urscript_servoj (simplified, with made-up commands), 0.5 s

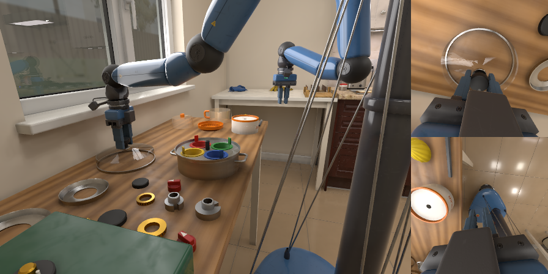R joints 25 -19 129 0 -110 28, 288 -313 147, 0 0 -100, -80 -60 0, 17. L joints 16 28 58 0 -87 -171, 577 356 69, 0 0 -100, -42 91 0, 38. Torso joints 837. Base. Camera -119 745 322, 61 -73 -30, -77 -64 -3
right: servoj([0.4363, -0.3267, 2.2497, 0.0029, -1.9217, 0.4873])
right: rq_move(210)
left: servoj([0.2757, 0.4893, 1.0206, 0.0001, -1.5110, -2.9831])
left: rq_move(151)
set_torso([0.837])
set_base([0.000, 0.000, 0.0000])

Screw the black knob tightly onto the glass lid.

left: servoj([0.2750, 0.4848, 1.0241, 0.0003, -1.5109, -2.7647])
left: rq_move(126)
set_base([0.000, 0.000, -0.0002])
